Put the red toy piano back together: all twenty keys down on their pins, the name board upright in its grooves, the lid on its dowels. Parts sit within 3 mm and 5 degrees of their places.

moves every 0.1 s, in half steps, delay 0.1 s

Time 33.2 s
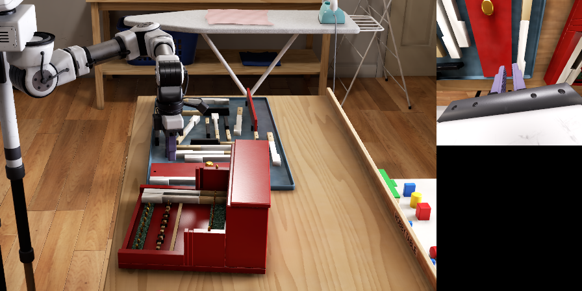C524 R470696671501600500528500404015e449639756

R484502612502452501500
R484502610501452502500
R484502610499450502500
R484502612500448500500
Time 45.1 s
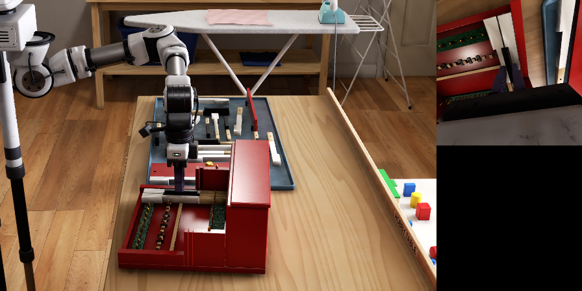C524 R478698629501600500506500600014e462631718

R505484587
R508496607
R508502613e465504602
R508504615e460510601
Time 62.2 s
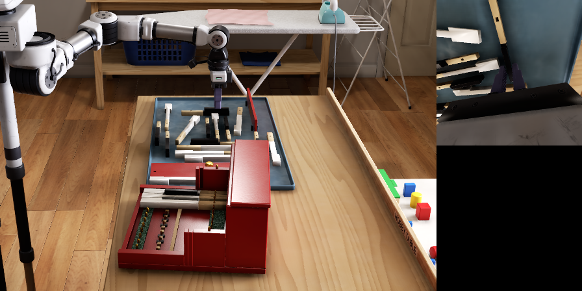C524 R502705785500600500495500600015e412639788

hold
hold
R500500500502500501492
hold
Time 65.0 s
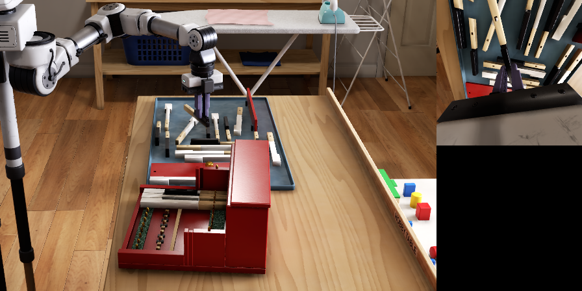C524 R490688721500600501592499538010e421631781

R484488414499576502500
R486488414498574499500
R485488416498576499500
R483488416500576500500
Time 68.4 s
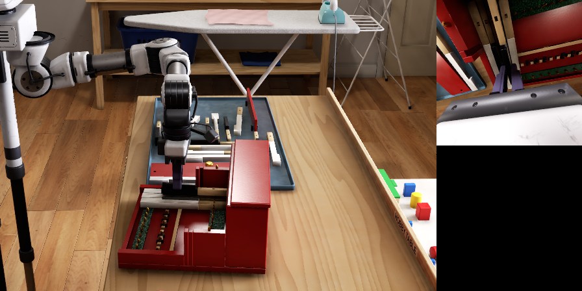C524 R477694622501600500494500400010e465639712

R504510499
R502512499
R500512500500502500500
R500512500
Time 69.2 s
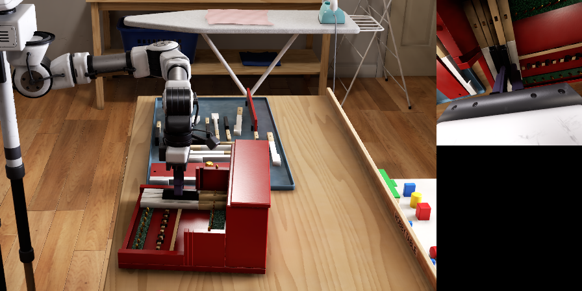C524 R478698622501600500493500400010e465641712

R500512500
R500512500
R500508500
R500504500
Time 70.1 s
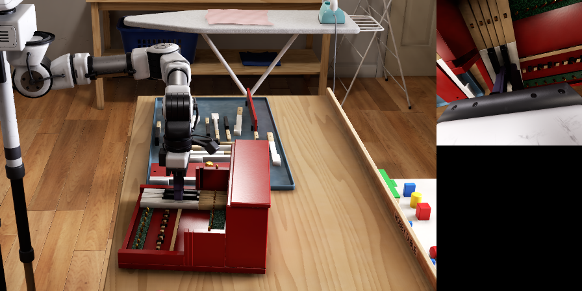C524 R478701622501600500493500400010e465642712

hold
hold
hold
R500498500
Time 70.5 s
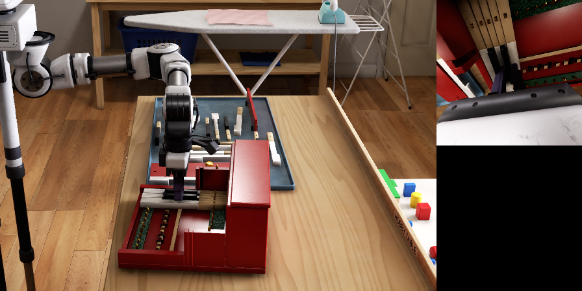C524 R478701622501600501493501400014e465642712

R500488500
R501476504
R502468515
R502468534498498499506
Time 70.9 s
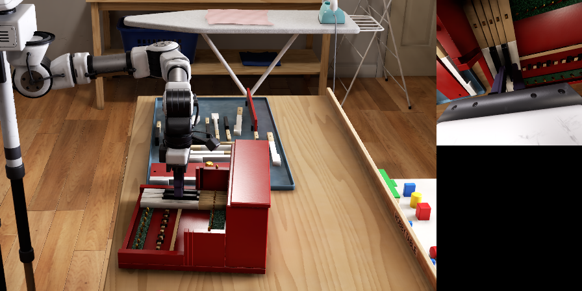C524 R478698623501600501493501400014e465641712

R507480562500488500500
R509492588500478500500
R511502603500464500500
R512506608500450500500
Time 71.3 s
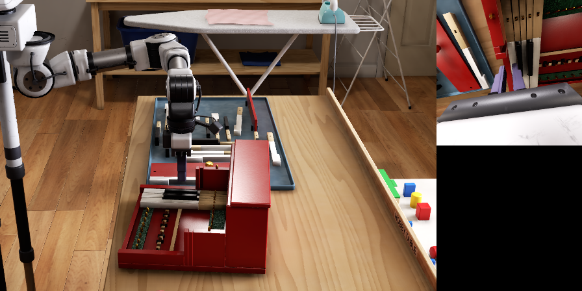C524 R480694637501600500505500400020e463639724

R521508606499440502500e469506591
R532508603499434502500e468508580
R544508597502430501500
R554506591502428501500
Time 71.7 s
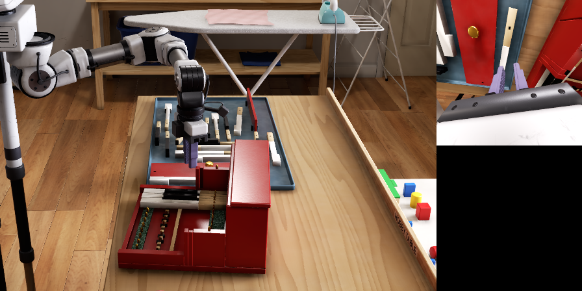C524 R485696659500600500548500412020e456639744

R562506585500428500500
R568506581500428500500
R575506577500430500500
R579506571500432500500
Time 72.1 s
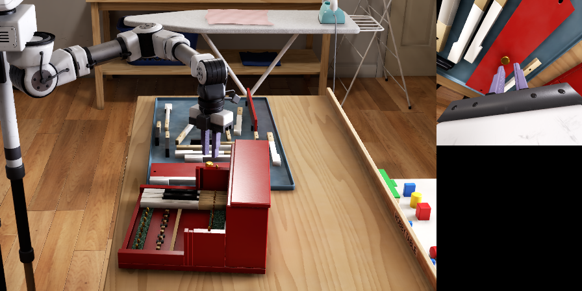C524 R499697677500600500586500448020e451639754

R584506569500436500500
R586504567500444500500
R588504563500456500500
R588506563502468499500
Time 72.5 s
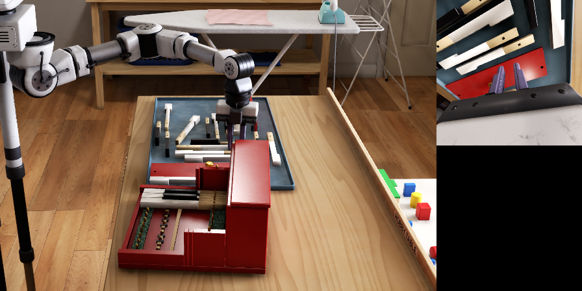C524 R517698691499600499599500490020e451640754

R586508561502484499500
R585508559501496498500
R575510551
R561514541
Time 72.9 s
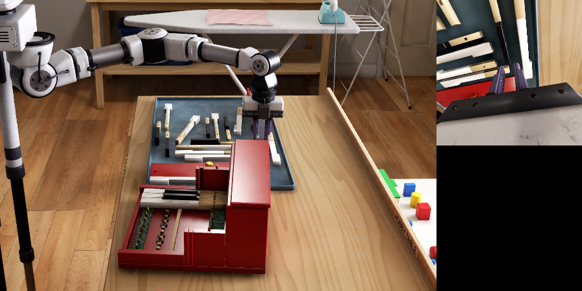C524 R535699704500600500600500502020e454642748

R540516526
R521514513
R509508505
hold
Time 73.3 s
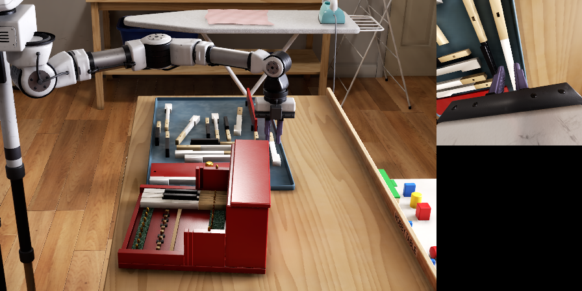C524 R542702709500600500600500501020e458644743

R500500500500500500500
hold
hold
R501508498
R502516499
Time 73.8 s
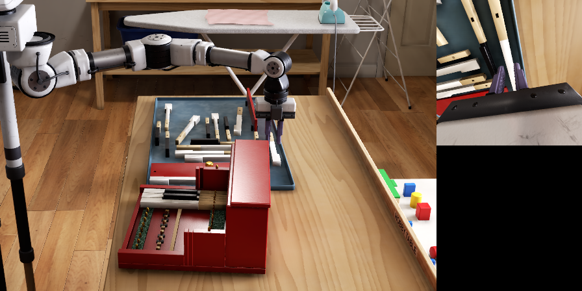C524 R542702710500600500600500501020e458644742

R502522501
R502522501
R500518500
R500512500
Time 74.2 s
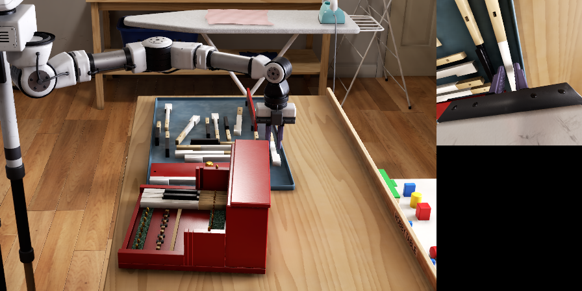C524 R543707709500600500600500501020e458646742

R500506500
hold
R500500500500500500489
hold
hold
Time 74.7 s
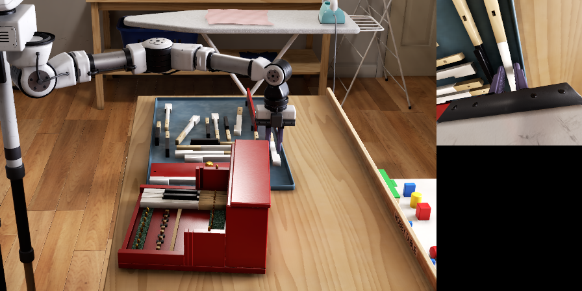C524 R543708709500600500600500501020e458647742

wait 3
R500500500500500500493
hold
hold
R500488500
R496472499
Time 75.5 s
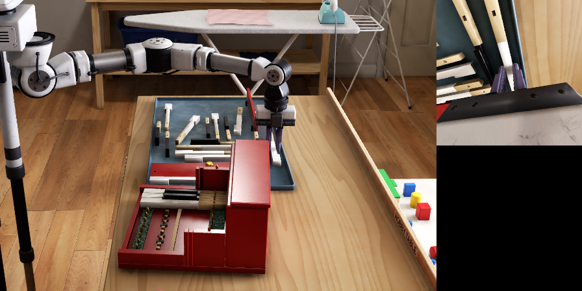C524 R543708709500600500600500501016e458647742

R484454489
R468446476500502500500
R444446458500510500500
R423450444500518500500
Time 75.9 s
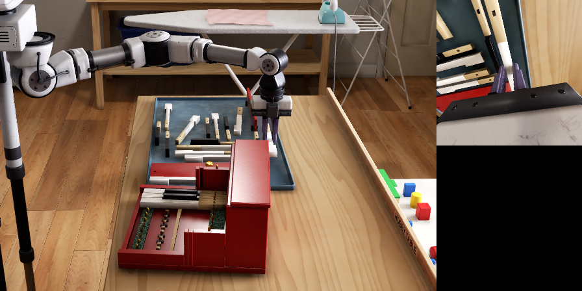C524 R538698706500600500600500500016e457643745

R412456437500530500500
R411460436499540502500
R411464436501548502500
R411462434499552502500
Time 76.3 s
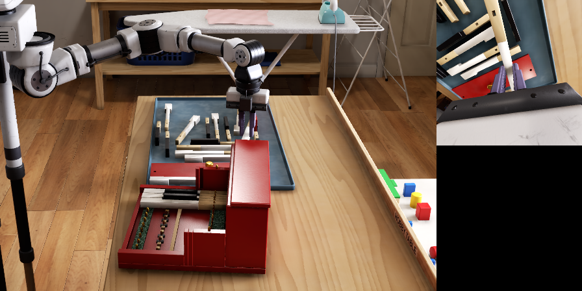C524 R520690693501600501597499476016e451636752

R410462432499558502500
R412464430499560502500
R413466426499564502500
R416468423499564502500
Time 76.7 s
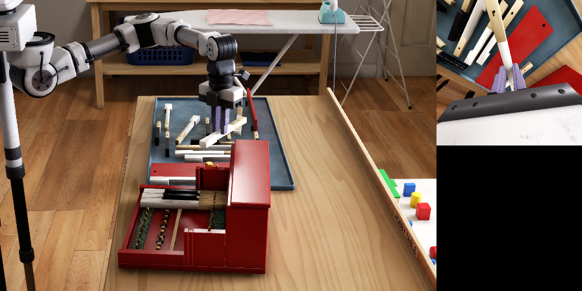C524 R501682679501600501579500439016e449632754

R420470418499564502500
R426474413500562500500
R432480407500560500500
R439484403499558502500
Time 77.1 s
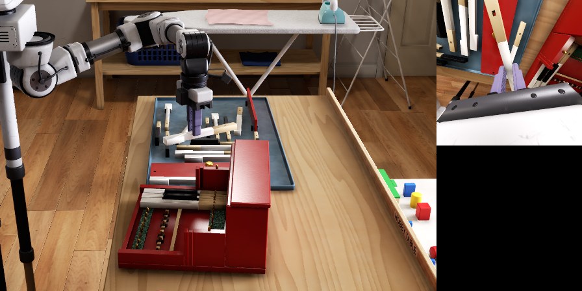C524 R484676662501600501544500410016e452629748

R450488395499554502500
R459494392500548500500
R468502388500542500500
R477508387498534499500
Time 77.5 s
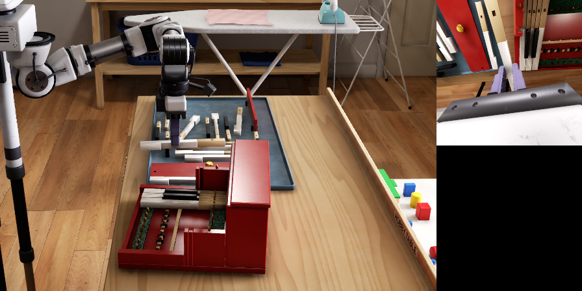C524 R474674640500600501507501400016e459628731

R482514390498520499500
R487522402500508500500
R498540429
R512560458
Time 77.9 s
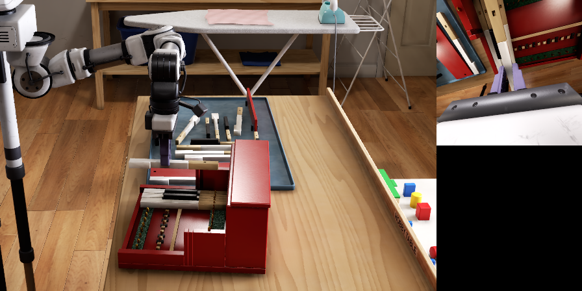C524 R470678618500600501494501400016e463629709

R522574482
R525574495498500499500
R519558499
R512536501
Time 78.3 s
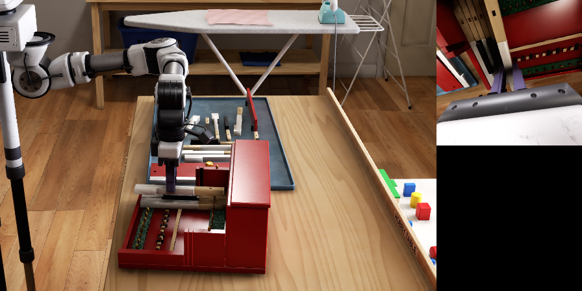C524 R475693614500600501494501400016e464637704

R506516502
hold
hold
hold
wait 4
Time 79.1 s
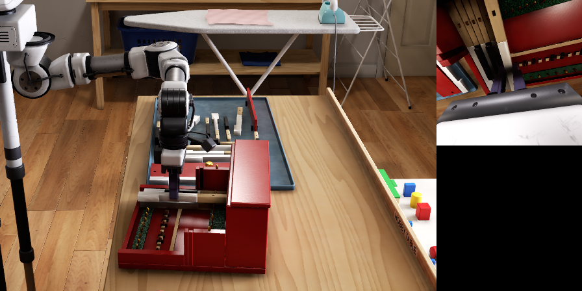C524 R476696615500600500494500400016e465639705

hold
R501502498
R502506499
R502510499
R502512501
R502512501
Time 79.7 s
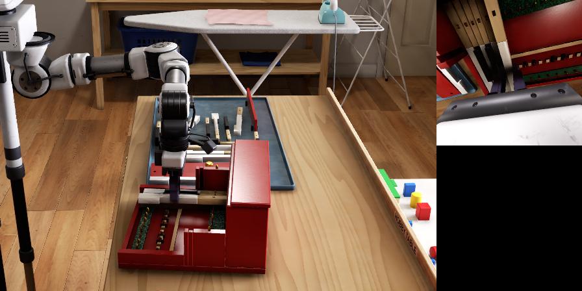C524 R476697614500600501494501400016e465640704

R500512500
R500512500
R500512500
R500512500
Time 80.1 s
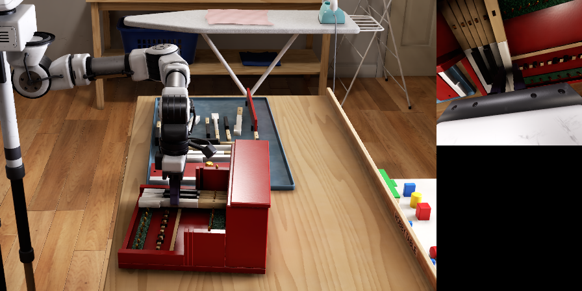C524 R476700614500600500494500400016e465641704

R500512500
R500508500
hold
hold
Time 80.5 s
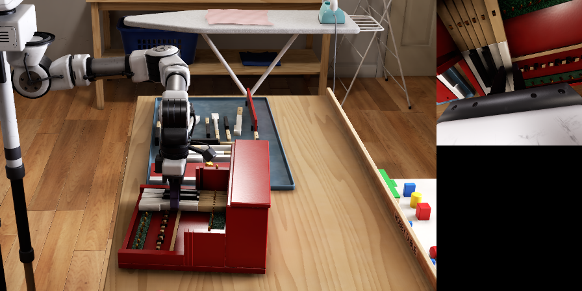C524 R476702614500600500494500400016e465642704

R500500500500500500510
R500500500500500500508
hold
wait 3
R500496500
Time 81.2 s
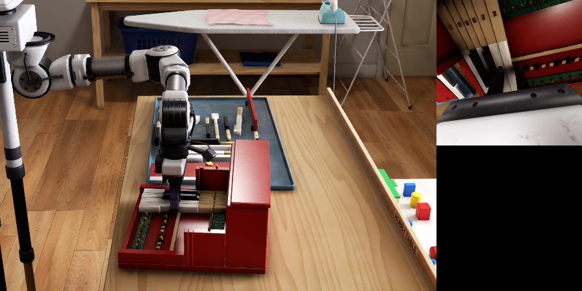C524 R476702614500600500494500400024e465642704

R500486500
R501474504
R499468518
R496468541500500500491
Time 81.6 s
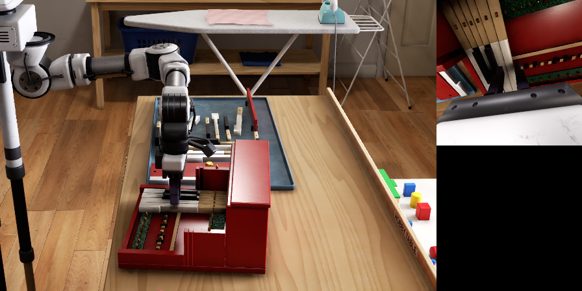C524 R476698615501600500494500400024e465640705

R494478569500498500500
R491490593500492500500
R490500605500482500500e485506608
R490502610500472500500e478502604
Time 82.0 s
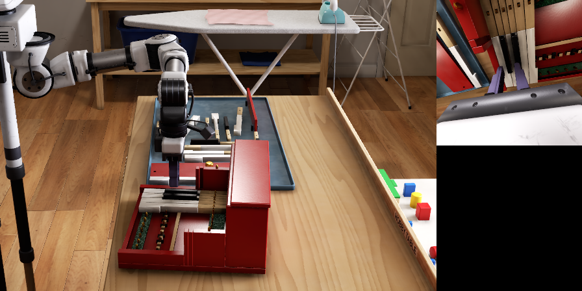C524 R475694631501600500498500400016e464638718

R490504612502464501500e471502606
R490504612502460501500e462498606
R490504610499456502500
R490504610499452502500
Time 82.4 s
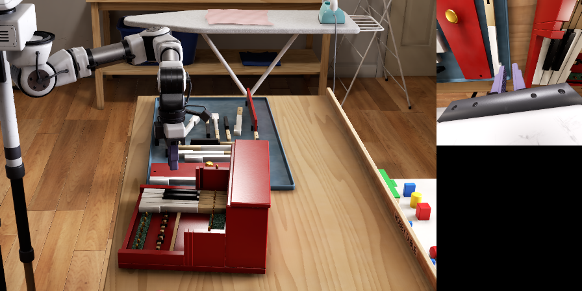C524 R473695654501600500524500403015e458638741

R490504612502450501500
R490504612502448501500
R490504612502446501500
R490504612500444500500
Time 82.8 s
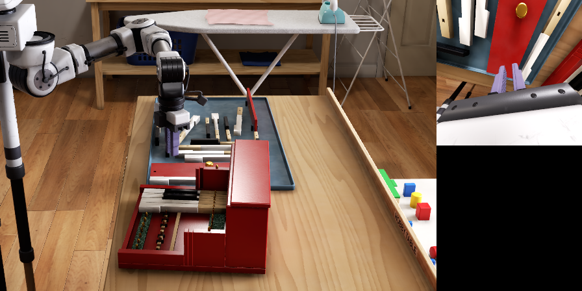C524 R471696678501600500558500419015e445638762

R489504609500446500500
R489502609499446502500
R490504610499448502500
R490504612502448501500
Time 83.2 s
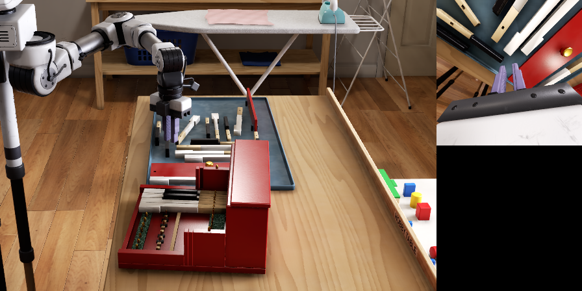C524 R469696701500600500585500448015e427637779

R488504611502450501500
R488504611500454500500
R490504612500458500500
R490504612502462501500
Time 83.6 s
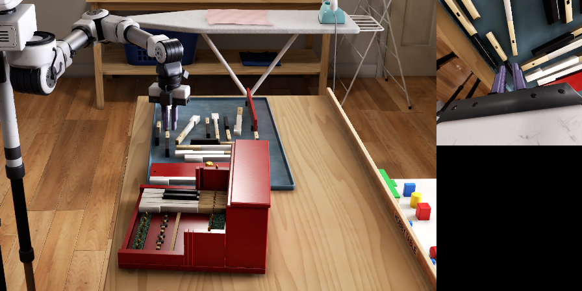C524 R466697724501600499598499481015e406637790

R490504610502468501500
R490504610500474500500
R490504612
R490504612500496500500
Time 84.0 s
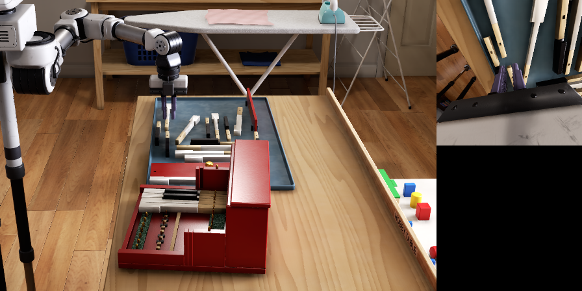C524 R465698748500600500600500503015e389638794

R489504609e442516506
R490506605
R492510591
R493512573
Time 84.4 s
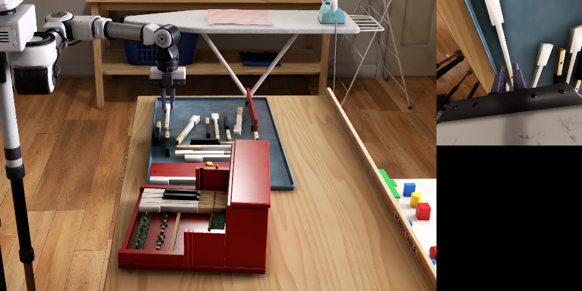C524 R463699770500600499600500503015e376642796

R495516546
R496514526
R499508510
hold
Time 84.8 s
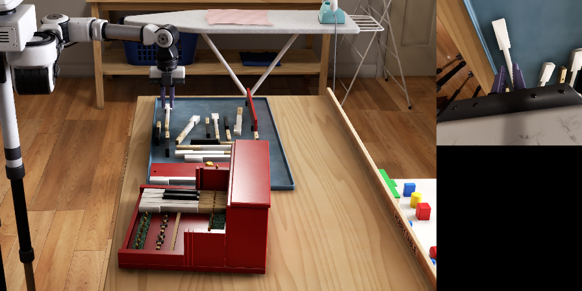C524 R462702779500600500600500503015e372643796

hold
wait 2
R501508498
R501518496
R501526498
